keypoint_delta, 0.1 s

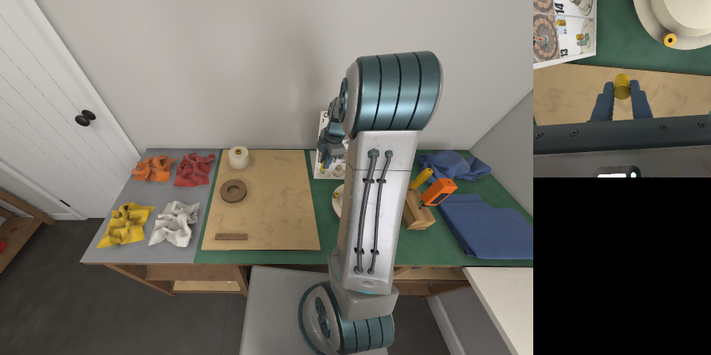R 223 543 524, 0 100 0, 17 0 -99, 20. Base. Camera 716, 0 77 64, 100 0 0

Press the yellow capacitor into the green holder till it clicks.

R536497488503500480496500520 B500500500
